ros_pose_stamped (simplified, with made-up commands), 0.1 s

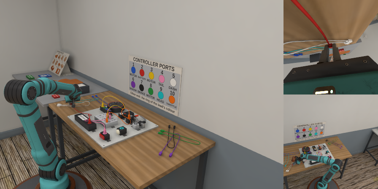R 424 334 45, 22 69 -69, -95 30 -1, 13. Base. Camera -463 -1189 725, 72 61 -33, 66 -75 3
pose: {position: {x: 0.4241, y: 0.3339, z: 0.0447}, orientation: {x: -0.545, y: 0.740, z: 0.231, w: 0.318}}
gripper: {position: 0.0126}
base: {forward: 0.0000, left: 0.0000, turn_left: 0.000}

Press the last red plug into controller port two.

pose: {position: {x: 0.4279, y: 0.2992, z: 0.1053}, orientation: {x: -0.620, y: 0.731, z: 0.183, w: 0.219}}
gripper: {position: 0.0000}
base: {forward: -0.0001, left: -0.0001, turn_left: 0.000}
